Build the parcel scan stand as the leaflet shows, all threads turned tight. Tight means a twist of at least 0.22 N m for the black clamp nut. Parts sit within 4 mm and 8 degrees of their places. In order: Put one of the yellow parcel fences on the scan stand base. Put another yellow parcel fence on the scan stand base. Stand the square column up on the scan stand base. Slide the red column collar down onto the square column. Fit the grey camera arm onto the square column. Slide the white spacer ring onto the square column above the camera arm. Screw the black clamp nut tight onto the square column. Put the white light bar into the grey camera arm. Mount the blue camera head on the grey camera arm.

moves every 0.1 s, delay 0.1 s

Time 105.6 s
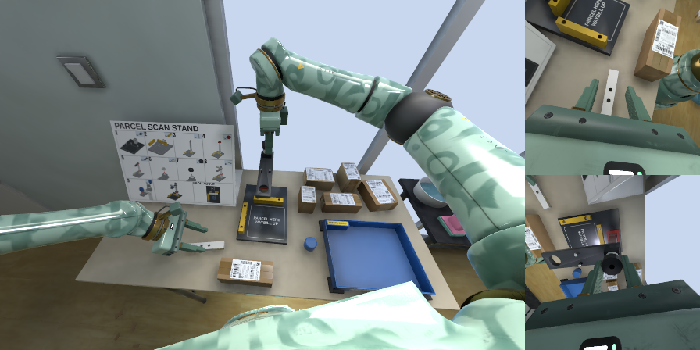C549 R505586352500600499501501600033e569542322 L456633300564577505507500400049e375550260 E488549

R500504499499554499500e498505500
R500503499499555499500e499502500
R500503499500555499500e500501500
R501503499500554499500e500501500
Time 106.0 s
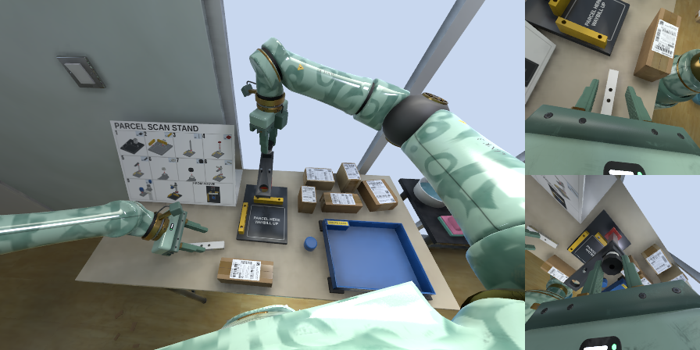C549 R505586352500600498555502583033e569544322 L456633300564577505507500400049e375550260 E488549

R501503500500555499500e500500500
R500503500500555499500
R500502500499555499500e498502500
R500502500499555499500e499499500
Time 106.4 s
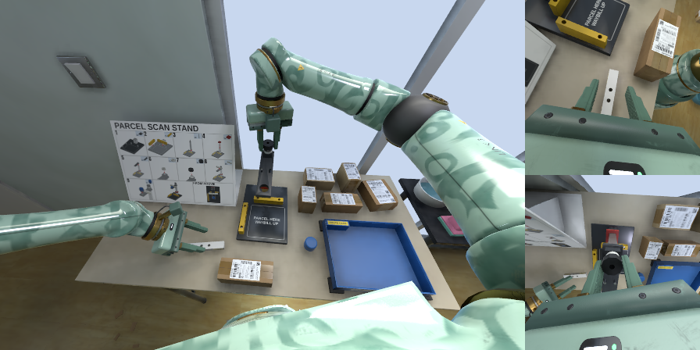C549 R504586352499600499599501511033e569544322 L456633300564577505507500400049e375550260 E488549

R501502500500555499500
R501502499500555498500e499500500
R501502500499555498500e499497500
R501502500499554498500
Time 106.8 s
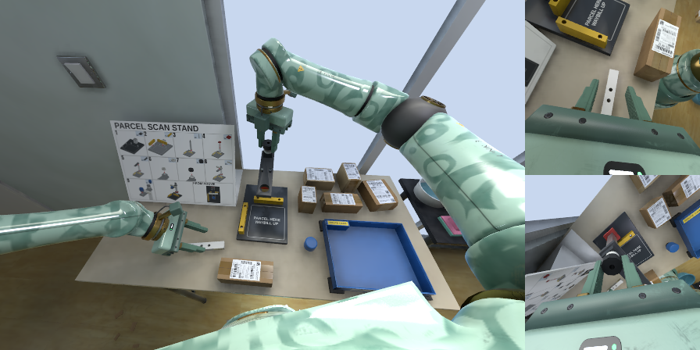C549 R504586352499600499578501438033e569545322 L456633300564577505507500400049e375550260 E488549

R501501500499555499500e499500500
R501501499499555499500e500498500
R501501499499555499500
R501501499499555499500e499500500
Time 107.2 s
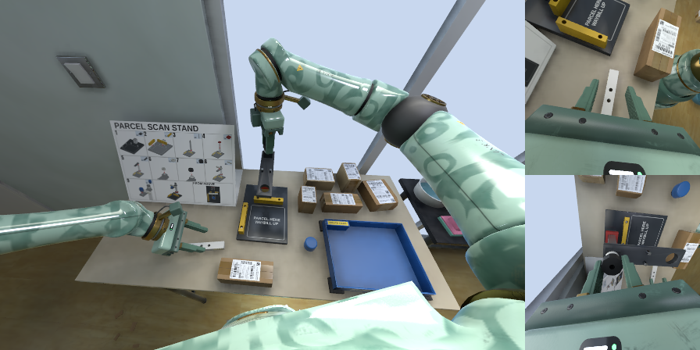C549 R504586352499600499513499401033e568544322 L456633300564577505507500400049e375550260 E488549

R501501499499555499500
R501501499499555499500
R501501499499555499500
R501501499499551500500e494516499
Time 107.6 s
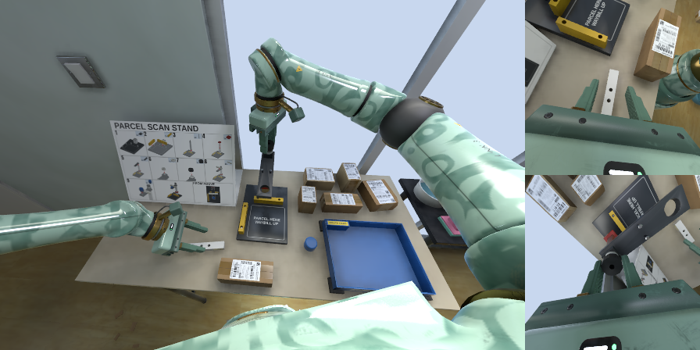C549 R504586352500600499439499421033e568546322 L456633300564577505507500400049e375550260 E488549

R501501499500533500500
R501500498500514500500
hold
hold
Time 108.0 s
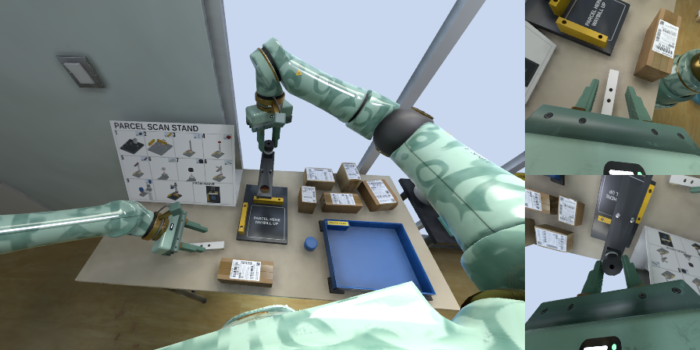C549 R504586352499600498409499458033e567550321 L456633300564577505507500400049e375550260 E488549

R500501498500500499510
hold
hold
R500499500
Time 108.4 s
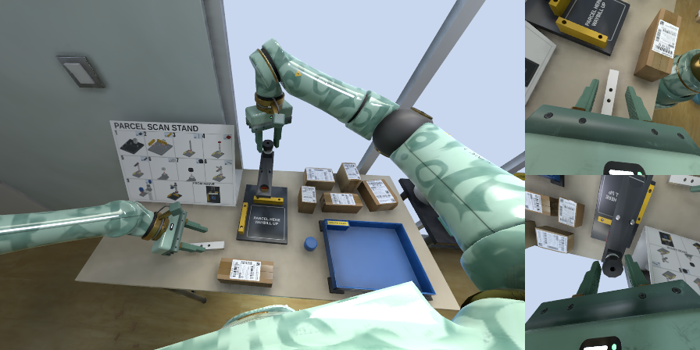C549 R504586352500600498409499459043e567550321 L456633300564577505507500400049e375550260 E488549

R500499500500496500500
R500499500500477500500
R500499500500457501500
R500499499500446501500
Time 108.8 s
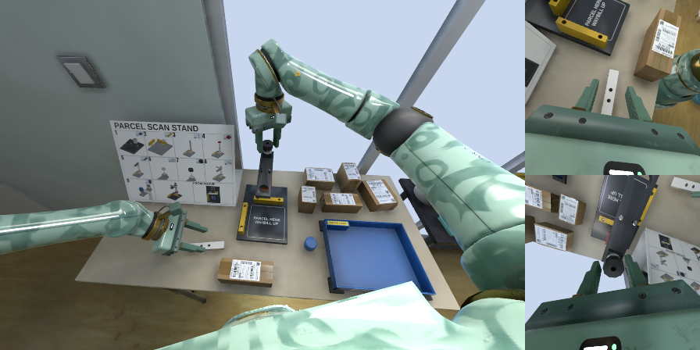C549 R504586352500600498415499448043e567549321 L456633300564577505507500400049e375550260 E488549

R500499499500444501500
R500499499500444500500
R500499499500445500500
R500499499500444501500
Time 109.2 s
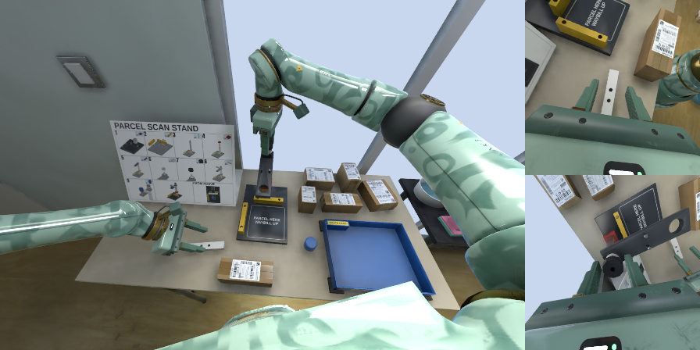C549 R504586352500600498478498403043e568544322 L456633300564577505507500400049e375550260 E488549

R501500499500444501500
R501499499500444501500
R501499499500444500500
R500499499500444500500
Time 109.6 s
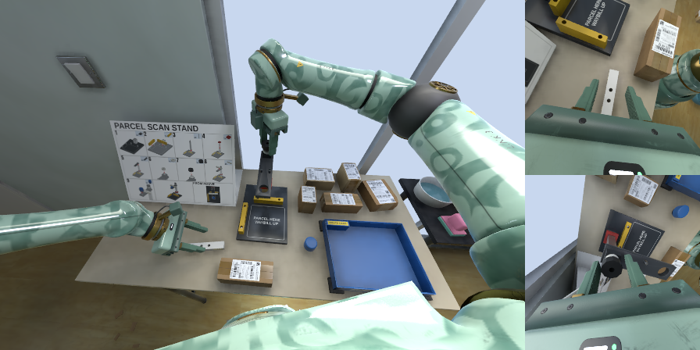C549 R504586352500600498554499416043e569538322 L456633300564577505507500400049e375550260 E488549

R500499500500444501500
R501499500500444501500
R502500500500444501500
R501500499500444501500
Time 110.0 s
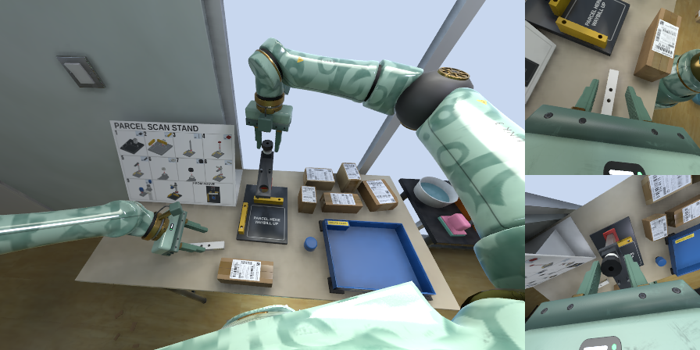C549 R504586352500600498596500472043e570534322 L456633300564577505507500400049e375550260 E488549

R501500499500444501500
R500499500500444500500
R500499501500444500500
R500499500500444501500
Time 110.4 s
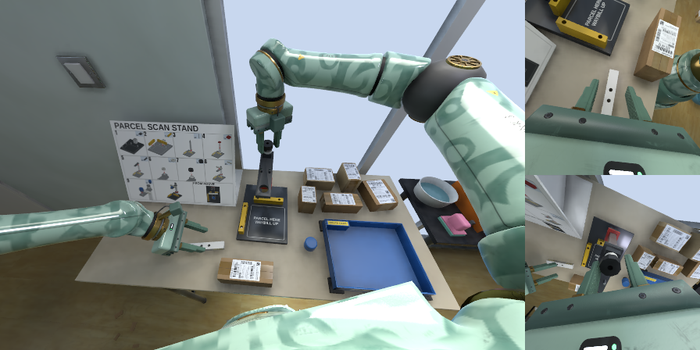C549 R505586351500600498587501550043e570530321 L456633300564577505507500400049e375550260 E488549

R501499500500444501500
R501499500500444501500
R500499500500444501500
R500500500500444500500
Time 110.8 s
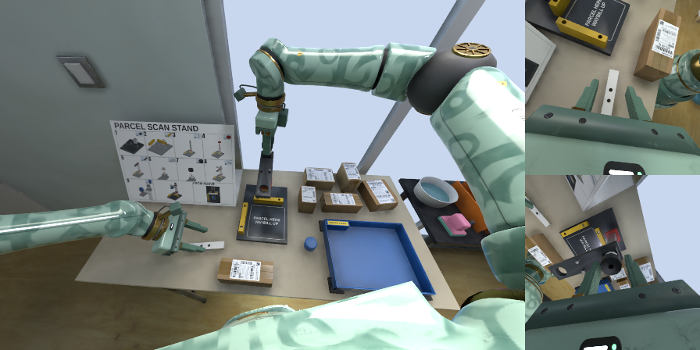C549 R505586352500600498514502599043e570526321 L456633300564577505507500400049e375550260 E488549

R500499500500443500500
R500499500500444501500
R500499500500443501500
R500500500500443500500
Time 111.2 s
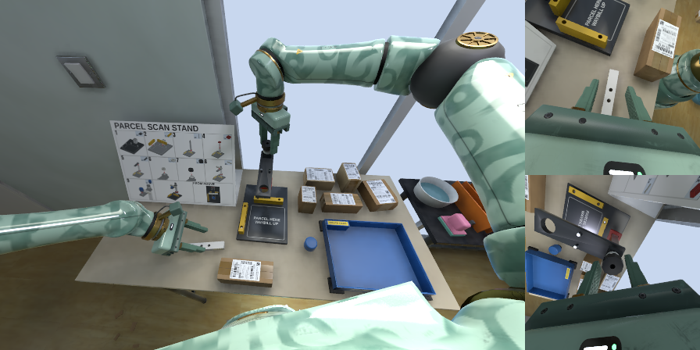C549 R505586352500600498439501579043e569523321 L456633300564577505507500400049e375550260 E488549

R500500500500448500500
R499499500500466500500
R500499500500487500460
R500500499500498500460
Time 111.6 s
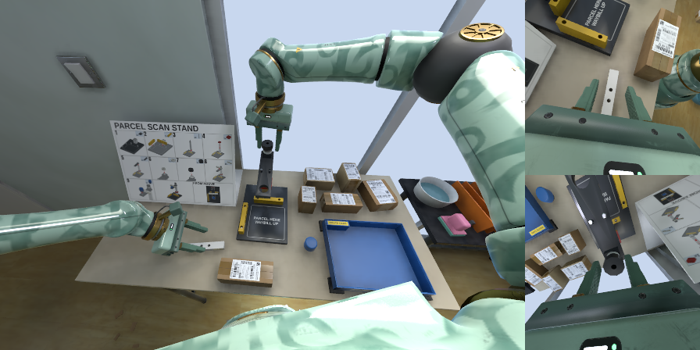C549 R505586352500600498402500521043e568521320 L456633300564577505507500400049e375550260 E488549

R501500499500504500464
R501500499500523500500e502506501
R501500499500543500500
R501500499500554500500
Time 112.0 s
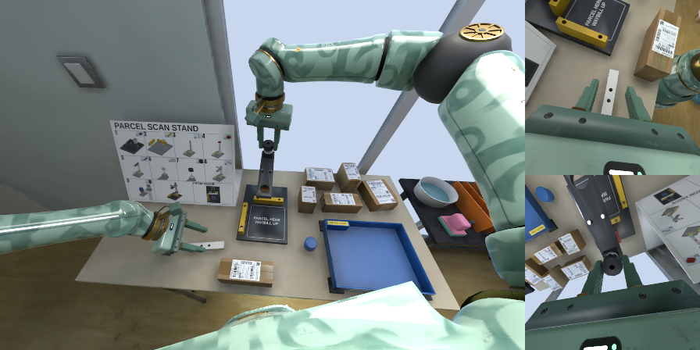C549 R505586352500600498403500524033e569522320 L456633300564577505507500400049e375550260 E488549

R501500499500557499500
R501500499500557499500
R501500499500557499500
R501500499500556499500
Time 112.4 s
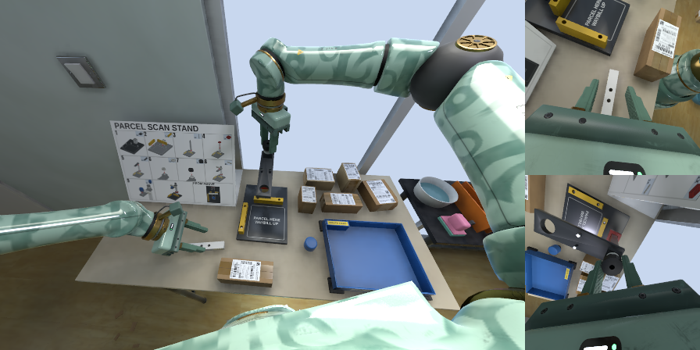C549 R505586352499600499455501589033e570525321 L456633300564577505507500400049e375550260 E488549

R501500499500556499500
R500500498499557499500
R500500499500557499500
R500500499500556499500
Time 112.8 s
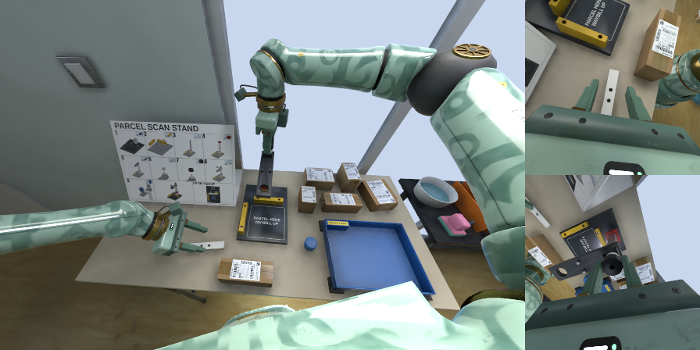C549 R505586352499600499525501597033e570527321 L456633300564577505507500400049e375550260 E488549

R500500499500556499500e500511501
R500500499500556499500
R500500499500556499500
R500500499500556499500
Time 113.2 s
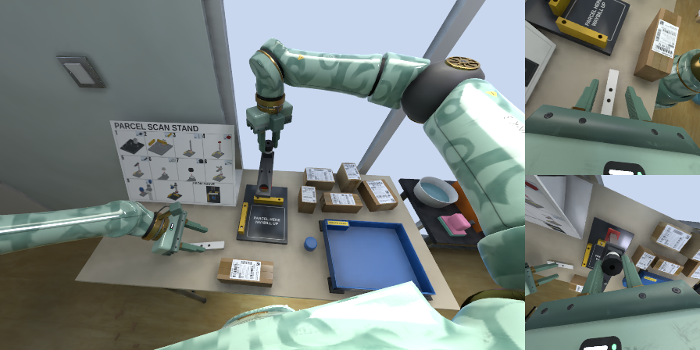C549 R505586352499600498587501549033e570531322 L456633300564577505507500400049e375550260 E488549

R500500499500556499500
R500500500500557499500
R501500500500556498500
R501500500499556498500
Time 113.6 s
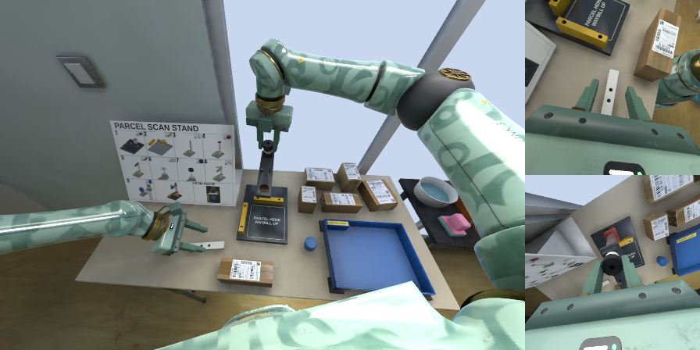C549 R504586352499600498592501462033e570535322 L456633300564577505507500400049e375550260 E488549

R500501499499557498500
R500501499499556498500
R501501499499556499500
R501501499499557499500e497514500
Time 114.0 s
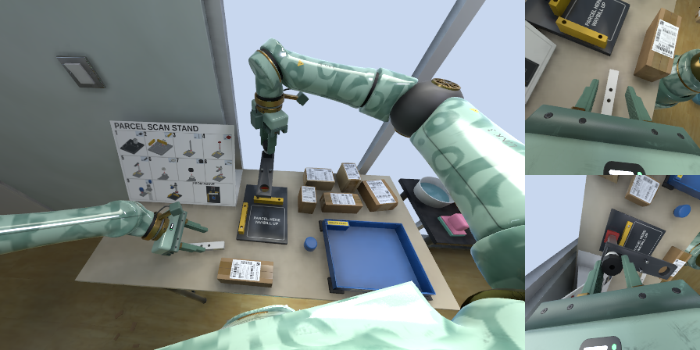C549 R504586352499600499537499407033e569539322 L456633300564577505507500400049e375550260 E488549

R501501499499556499500
R501501499499557499500
R501501499499555499500
R501501499499553499500
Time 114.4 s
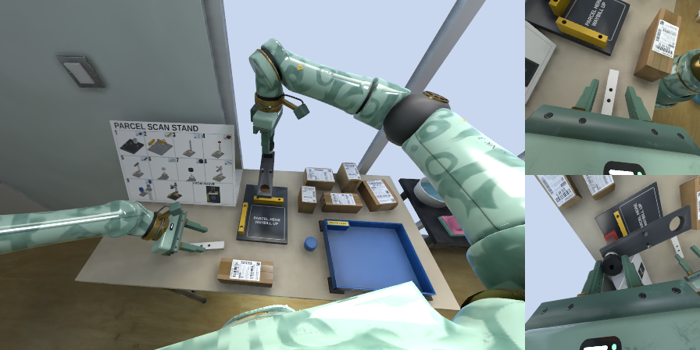C549 R504586352499600499458499409033e569544322 L456633300564577505507500400049e375549260 E488549

R500501499500549499500e493516499
R500501499500535499500e493518498
R500501499500517500500
hold
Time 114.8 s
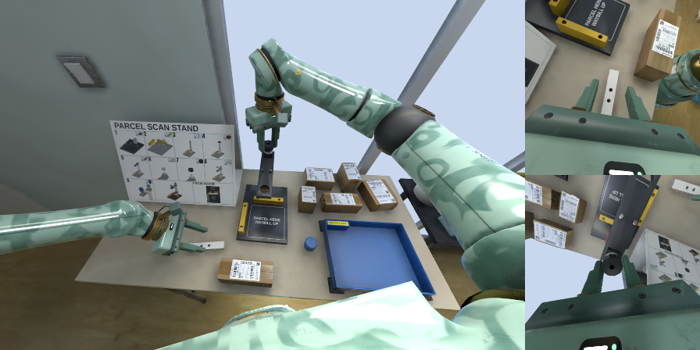C549 R504586352500600499413499451033e567549321 L456633300564577505507500400049e375549260 E488549

hold
R500501499500499500510
hold
hold
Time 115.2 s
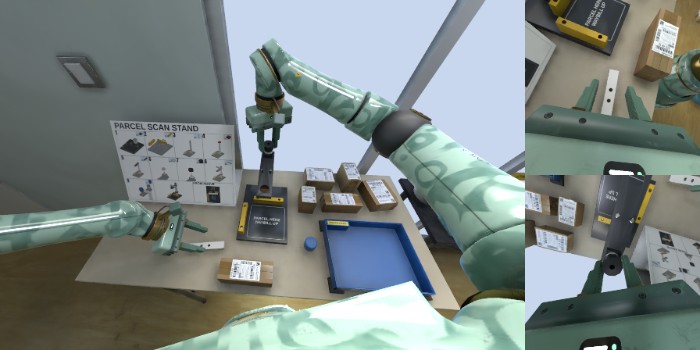C549 R504586352499600498409499459036e566550321 L456633300564577505507500400049e375550260 E488549

R500499499
R500499499500495500500
R500499499500476500500
R500499499500456500500
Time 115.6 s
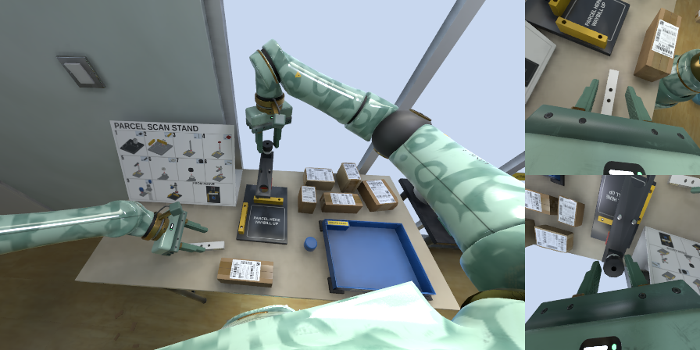C549 R504587352499600498410499456043e566550321 L456633300564577505507500400049e375550260 E488549

R500499500500445500500
R500499499500444501500e505482502
R500499499500444501500
R500499499500443501500
